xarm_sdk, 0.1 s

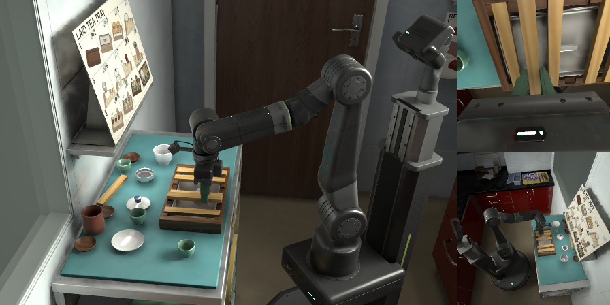R 422 -159 81, 0 0 -100, -52 -85 0, 21. Base. Camera 884 890 927, -39 -76 -52, -90 44 2
arm.set_servo_cartesian([421.8, -159.3, 80.9, -179.9, 0.0, -31.4])
arm.set_gripper_position(161)
base.move(0.0, 0.0, 0.0)

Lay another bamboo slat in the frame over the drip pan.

arm.set_servo_cartesian([422.2, -159.2, 78.8, -179.9, -0.3, -31.5])
arm.set_gripper_position(0)
